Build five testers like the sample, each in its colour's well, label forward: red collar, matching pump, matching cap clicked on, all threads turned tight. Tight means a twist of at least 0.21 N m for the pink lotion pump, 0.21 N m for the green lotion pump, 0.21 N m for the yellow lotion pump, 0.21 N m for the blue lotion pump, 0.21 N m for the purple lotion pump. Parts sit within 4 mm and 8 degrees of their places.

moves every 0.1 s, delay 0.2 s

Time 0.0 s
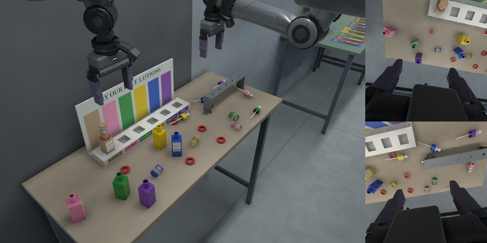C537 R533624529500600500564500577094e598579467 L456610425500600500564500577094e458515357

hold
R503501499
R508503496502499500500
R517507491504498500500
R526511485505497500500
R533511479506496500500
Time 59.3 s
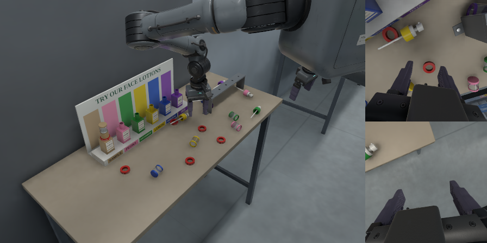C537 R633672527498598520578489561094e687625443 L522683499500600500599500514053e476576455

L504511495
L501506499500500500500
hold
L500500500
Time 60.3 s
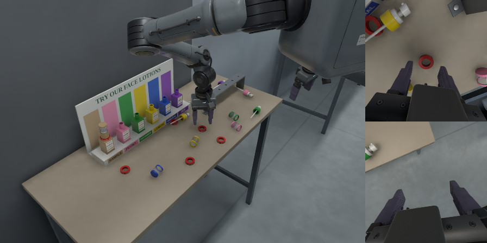C537 R633672527498598520578489561094e687625443 L524690496500600500600500509053e478581454

L499514500
L500508501
L501504499
hold
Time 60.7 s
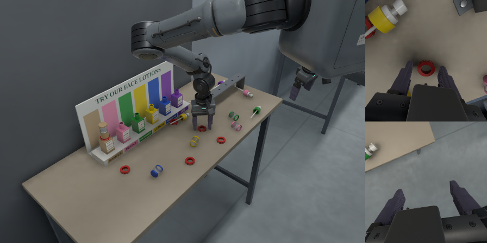C537 R633672527498598520578489561094e687625443 L524697496500600500600500509051e479583456

L500501500500500500490
L499501500500500500490
L499501500500500500490
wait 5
L500493500
L500484500
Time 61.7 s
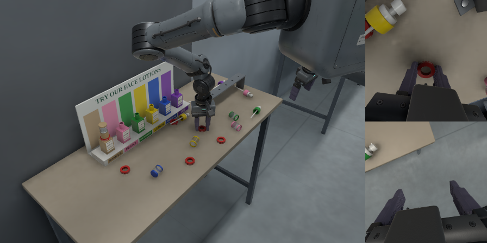C537 R633672527498598520578489561094e687625443 L524697496500600500600500509035e480583456

L499471501500497500500
L497459504500493500500
L492455510500489500500e490477499
L486458518500485500500e493478502
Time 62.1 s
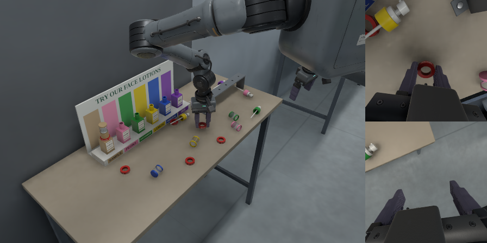C537 R633672527498598520578489561094e687625443 L524688496500600500599500512035e476578454

L479467528499483500500e497482506
L473478536499483500500e501487510
L470486540500483500500e504491513
L470490541501483500500
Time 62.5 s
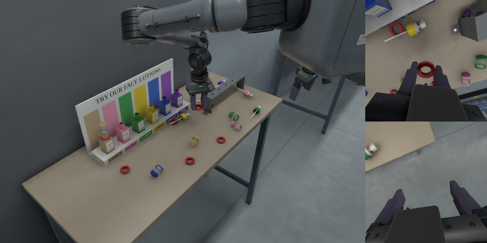C537 R633672527498598520578489561094e687625443 L517671505500600500594500534035e474570456

L470492541500483500500
L471493540500485501500
L475497534501490501500
L481502525501494500500
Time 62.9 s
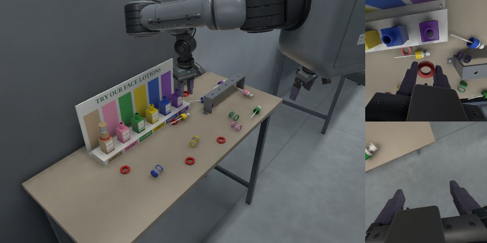C537 R633672527498598520578489561094e687624443 L504667523500600500582500557035e478568463

L489508513
L496510504
L500507500
hold
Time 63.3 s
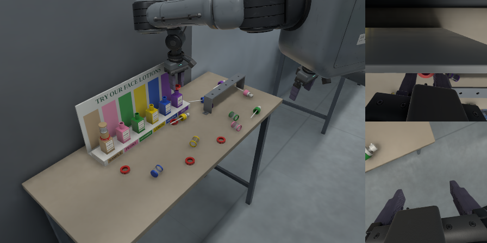C537 R633672527498598520578489561094e687624443 L497668533500600500577499563035e481570467

hold
hold
L500503500
L499506501
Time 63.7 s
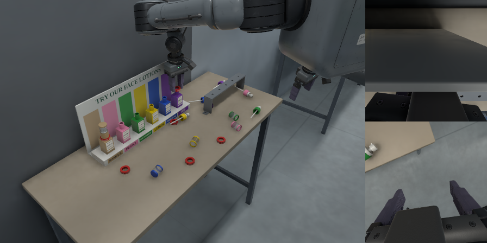C537 R633672527498598520578489561094e687624443 L497670533500600501577499563035e481570468

hold
hold
L500500500
hold
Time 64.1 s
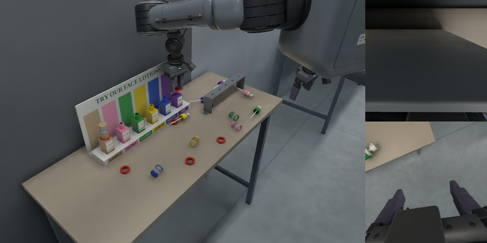C537 R633672527498598520578489561094e687624443 L497671533500600501577499563035e482571468

L500501500
L500504500
L501508499
L501509499
L500509500e502501502
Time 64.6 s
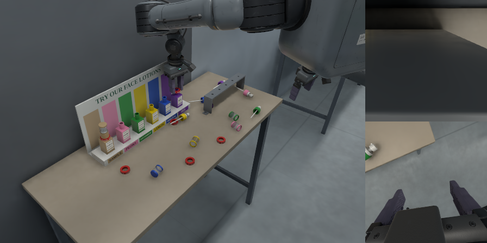C537 R633672527498598520578489561094e687624443 L497673533500600500577500563035e482572468

L499506500
L500502500500500500511
L500501500
hold
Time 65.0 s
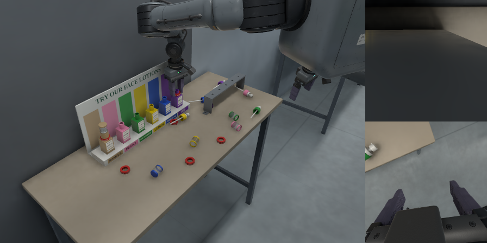C537 R633672527498598520578489561094e687625443 L497676532500600501577500563035e483572469

hold
hold
hold
L500493500
L499485498500500500508
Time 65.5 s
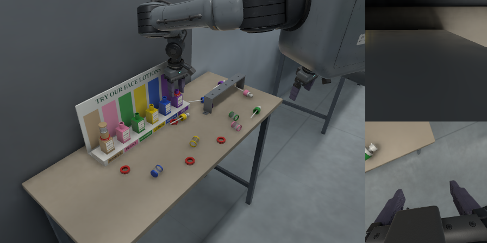C537 R633672527498598520578489561094e687625443 L497676533500600500577500563046e483572469

L494480487500501501500
L487481472500503501500
L481487460500506500500
L479495454499509499500
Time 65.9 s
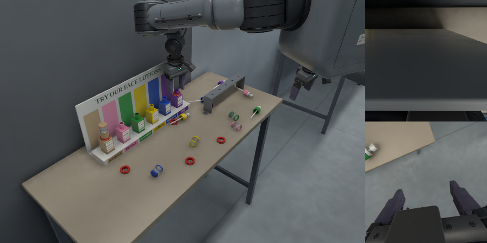C537 R633672527498598520578489561094e687625443 L495669529499600501578500562054e477568462

L478500452499512499500
L478501452500514500500e482489456
L478500452500515500500
L478500452500515500500
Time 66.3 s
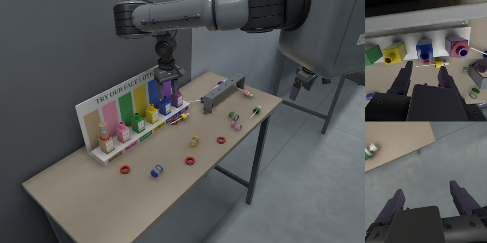C537 R633672527498598520578489561094e687625443 L486667509500600500587500550054e468564443

L478501452500515500500
L478500452499515500500
L478500453499514500500
L478500453500514500500
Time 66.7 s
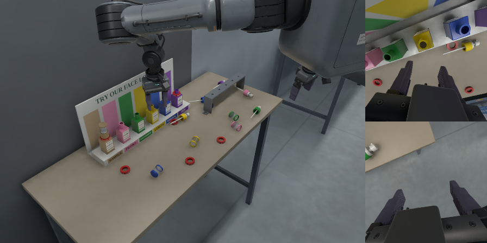C537 R633672527498598520578489561094e687624443 L476667487500600501596500528054e463560422

L478500452500515500500
L478500452500515500500
L478501452500515500500
L478503453500515500500
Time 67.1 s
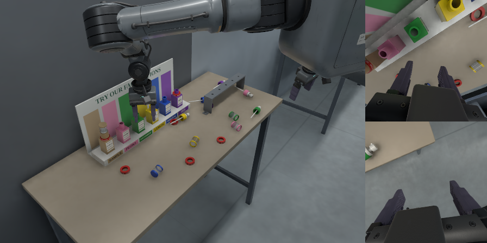C537 R633672527498598520578489561094e687624443 L466667466500600500600500506054e464555403

L478506453500515500500
L479512455500514500500
L483523463500513500500
L488534474500510500500
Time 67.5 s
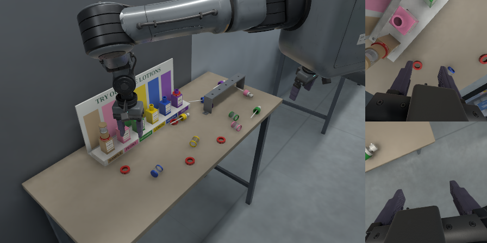C537 R633672527498598520578489561094e687624443 L456669445500600500599500484054e468551389

L494536486500507500500
L497533494
L499524498
L500514500
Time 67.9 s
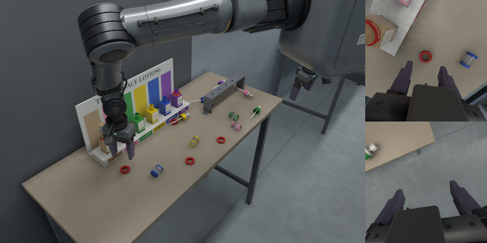C537 R633672527498598520578489561094e687624443 L452683436501600500595500470054e467555393

L500506500
hold
L500499500500501500500
hold
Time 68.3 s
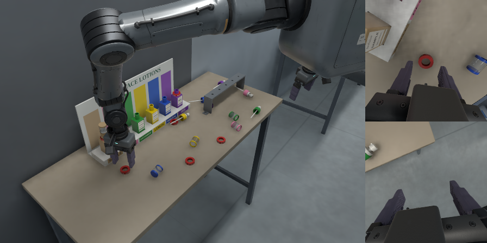C537 R633672527498598520578489561094e687624443 L452689435500600500596500470054e466557395

L500500500
L500501500
L500506500
L500512500
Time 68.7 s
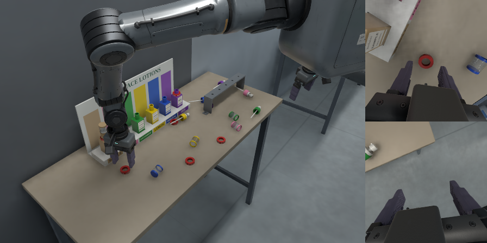C537 R633672527498598520578489561094e687624443 L452688435500600500595500470054e466557395

L500516501
L500518501500500500471e497508516
L500514500e498506512
L499508501
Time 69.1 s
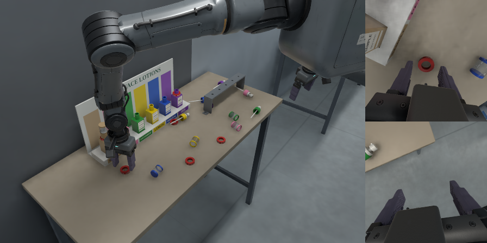C537 R633672527498598520578489561094e687624443 L452694435501600500595500470054e466560400

hold
L500501500
L500500500500500500487
hold
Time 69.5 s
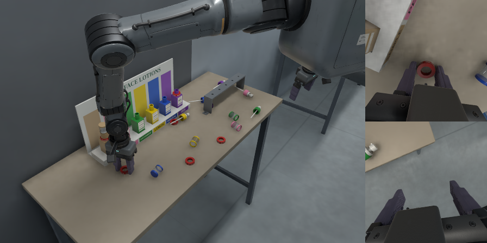C537 R633672527498598520578489561094e687625443 L452697435500600500595500470033e465562402

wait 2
L500493500
L500483500500499500500
L499469501500495500500
L499458505500491500500
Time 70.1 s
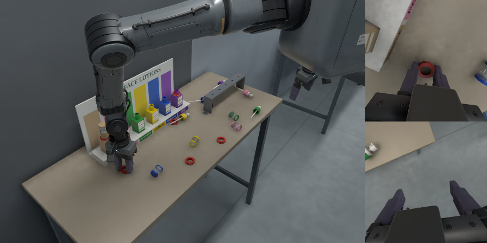C537 R633672527498598520578489561094e687625443 L452695435500600500595500470033e466560399

L498455514500485500500
L496458524500481500500
L494467537500479499500
L492477546500479499500
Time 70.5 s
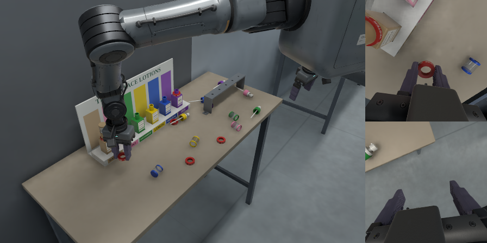C537 R633672527498598520578489561094e687625443 L451677440500600501599500487033e467553391

L491484551499479500500
L492489550499481500500
L493495543500486500500e494505536
L494500534501492500500
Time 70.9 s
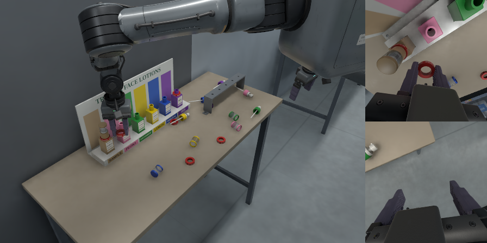C537 R633672527498598520578489561094e687625443 L447668459500600500598500518033e464556404

L497505519
L500509505500499500500
L500507499
hold
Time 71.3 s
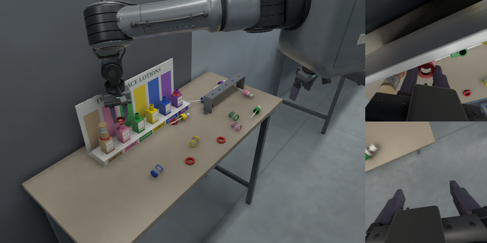C537 R633672527498598520578489561094e687624443 L446668471500600501596499529033e463558413

hold
L500500500
hold
L499503500
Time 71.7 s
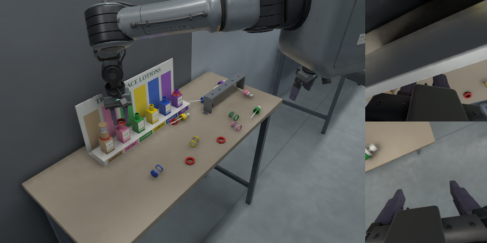C537 R633672527498598520578489561094e687624443 L445670471500600501596499529033e463558413

L499506501
hold
hold
L500500500
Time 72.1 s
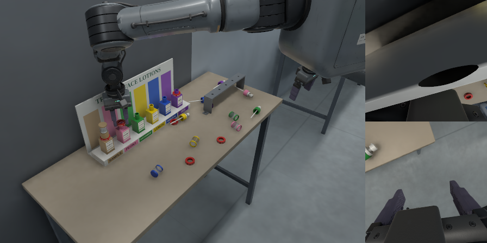C537 R633672527498598520578489561094e687624443 L445671471500600500596499529033e463559414

hold
L500501500
L500504500
L501508499
L501509499
L500508500
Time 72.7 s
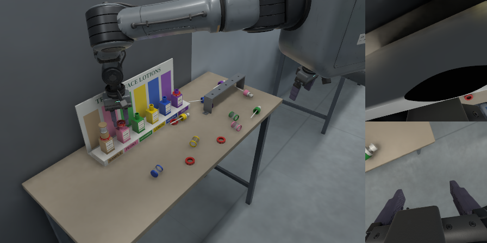C537 R633672527498598520578489561094e687624443 L445672471500600501596499529033e463559415

L499506500
L500503500500500500513
hold
hold
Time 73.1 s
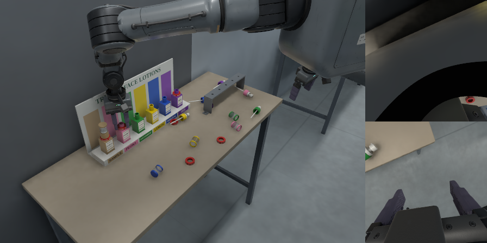C537 R633672527498598520578489561094e687624443 L445676471500600501596499529033e464560416

hold
hold
hold
hold
hold
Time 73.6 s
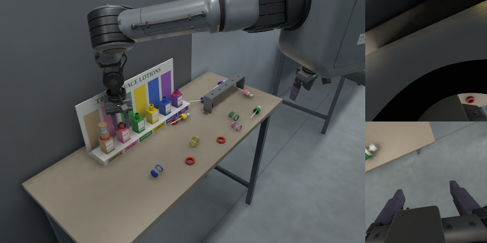C537 R633672527498598520578489561094e687624443 L445676471500600500596499529041e464560416

hold
hold
L500494500
L502487499500500500508
L514484495500501500500
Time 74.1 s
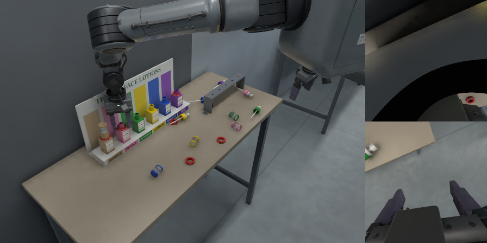C537 R633672527498598520578489561094e687624443 L446675471500600500596499529046e464560415

L528487489
L539498485500503500500
L545508483500504500500
L547512483500505500500
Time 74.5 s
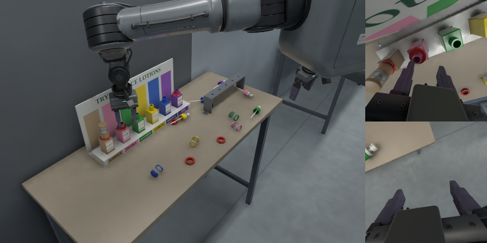C537 R633672527498598520578489561094e687624443 L456670467500600500596500527054e464557407

L548513482500505500500
L547512482500505500500
L547512483500505500500
L547513483500505499500
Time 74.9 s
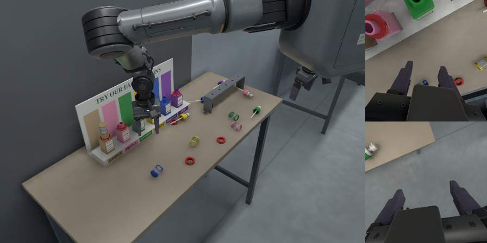C537 R633672527498598520578489561094e687624443 L477675459500600500598500519054e465558403

L547513483500505499500e499505506
L546512482500505500500e500508510
L544512484500505500500
L537514485
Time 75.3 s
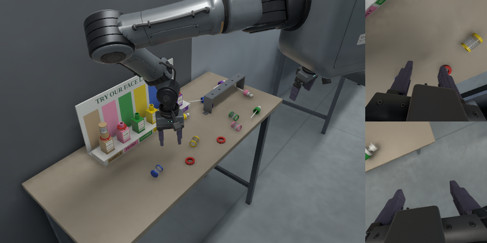C537 R633672527498598520578489561094e687625443 L498681452500600501599500512054e465561406

L528514490500501500500
L516512494500501500500
L507510498
L501506500
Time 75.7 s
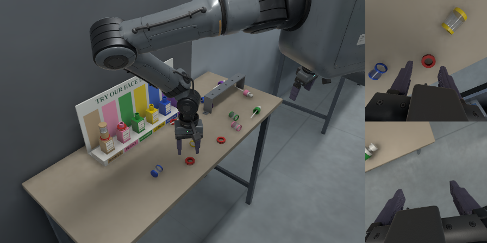C537 R633672527498598520578489561094e687625443 L510687447500600500600500509054e465567410

hold
hold
L500500500
L500501500
L500506500
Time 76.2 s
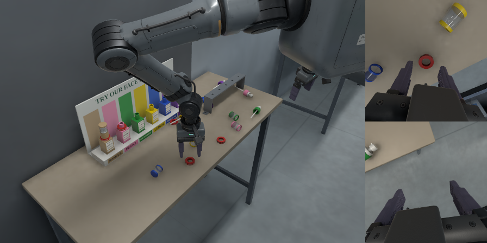C537 R633672527498598520578489561094e687625443 L511688447500600500600500509054e465568411

L500511500
L500516500
L500518499500500500471
L500514500
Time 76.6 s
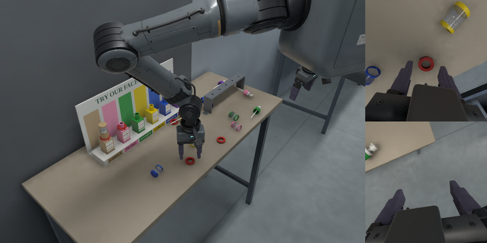C537 R633672527498598520578489561094e687625443 L511693447500600500600500509054e466571413

L500509500
hold
hold
L500500500500500500490
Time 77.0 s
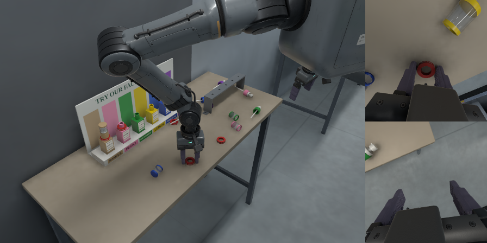C537 R633672527498598520578489561094e687625443 L511697447500600500600500509035e467573414

L500500500500500500490
L500500500500500500490
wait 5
L500492500
L500483501
L498469501500498500500
L495458504500494500500
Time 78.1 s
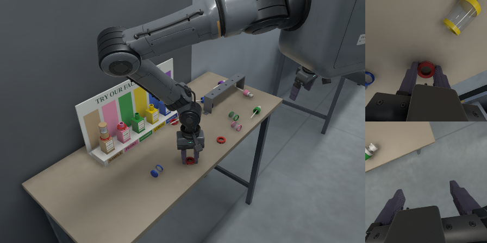C537 R633672527498598520578489561094e687625443 L511695447500600500600500509035e466571413

L482460513499490500500
L470468523499486500500
L462477530500484500500
L458485531500484500500e498490506
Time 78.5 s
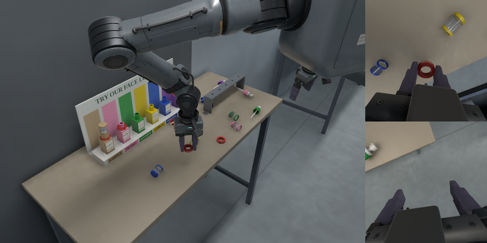C537 R633672527498598520578489561094e687625443 L506679451500600500598500520035e465562406

L456489532500484500500
L456490534500484500500
L457490534500484500500
L457490533500485501500
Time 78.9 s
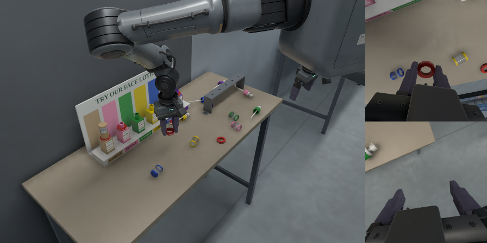C537 R633672527498598520578489561094e687624443 L487672465500600500590500543035e464559410

L457490532500488501500
L459491531500491501500
L465495527500495500500e500500522
L473500521e500499522
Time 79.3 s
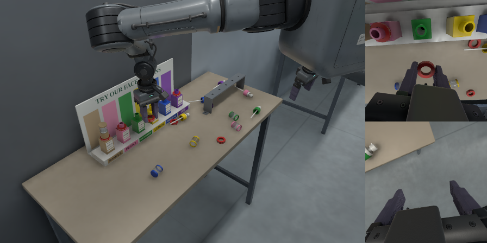C537 R633672527498598520578489561094e687624443 L468668479500600500579500561035e463559418

L485506512
L495509504
L500507499
hold
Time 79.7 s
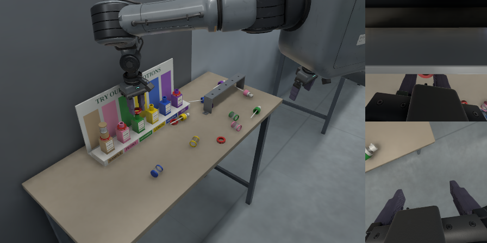C537 R633672527498598520578489561094e687625443 L458668487500600500578500563035e464560425

L500500500
hold
hold
L500501500
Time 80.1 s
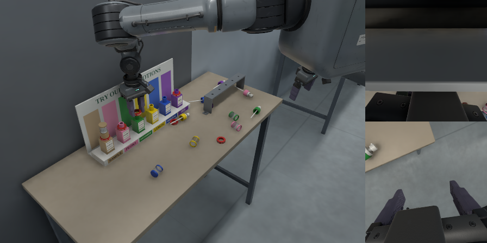C537 R633672527498598520578489561094e687625443 L458670487500600500578500563035e464560425

L499501500501500501500
hold
hold
hold
L500503500
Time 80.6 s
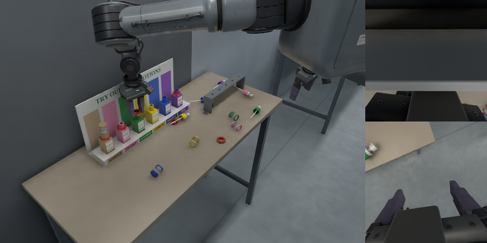C537 R633672527498598520578489561094e687625443 L458670487499600501578500563035e464560424

L500506499
hold
hold
hold
hold
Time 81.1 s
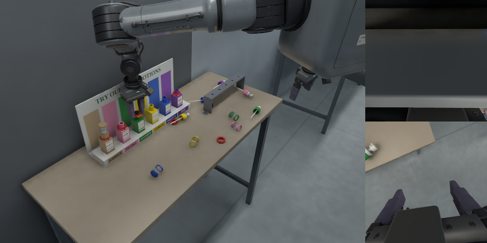C537 R633672527498598520578489561094e687625443 L458671486499600501578500563035e464561425

L500504501
L500508501
L500510500
L500509500
L500506500
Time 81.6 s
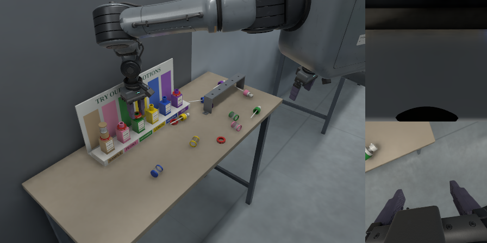C537 R633672527498598520578489561094e687625443 L458674487499600501578500563035e464562426

L500503500500500500511
hold
hold
L500500500
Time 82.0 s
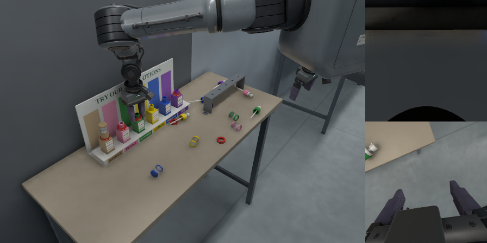C537 R633672527498598520578489561094e687625443 L458676487499600501578500563035e464563426

hold
hold
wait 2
L500493500
L500485498
